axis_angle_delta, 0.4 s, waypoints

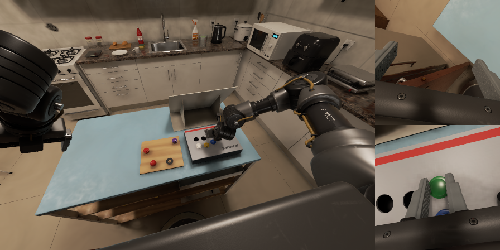R 548 -254 76, 58 0 -82, 1 -100 1, 23. L 380 355 381, 5 62 -78, 41 -73 -55, 110. Base. Camera 124 -16 681, 65 -14 -75, -22 -98 0

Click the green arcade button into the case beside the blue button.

right position: 0.0 0.0 -0.2; rotation: 0.21 0.98 0.01 1.0; gripper: 3.6
left position: 0.2 -0.1 0.0; rotation: 0.27 0.96 0.08 0.1
base: 0.0 0.0 0.0
